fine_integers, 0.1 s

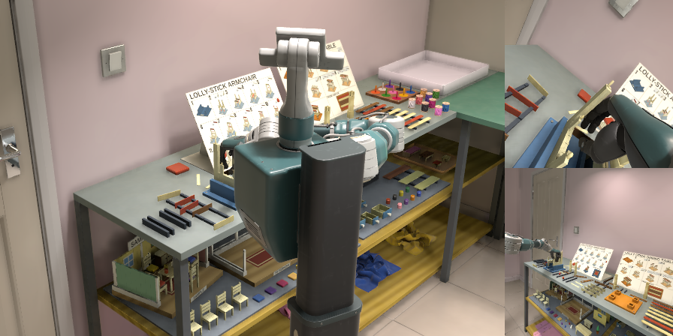R 627 -115 85, 27 9 -96, 89 35 29, 13, tips 15 33 124, 24 61 125, 7 61 125, -10 41 60, -22 40 54. Base. Camera -1165 732 1037, 80 -42 -43, -46 -89 1
62748,-11508,8489,16566,24356,3419,1262,1494,3317,12399,2398,6054,12504,655,6103,12516,-976,4110,5965,-2194,3967,5390,0,0,0

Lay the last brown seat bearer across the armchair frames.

62743,-11514,8481,16567,24357,3418,1355,1504,3240,12398,2397,6072,12505,651,6100,12521,-977,3876,6285,-2078,3942,5825,0,-4,-1
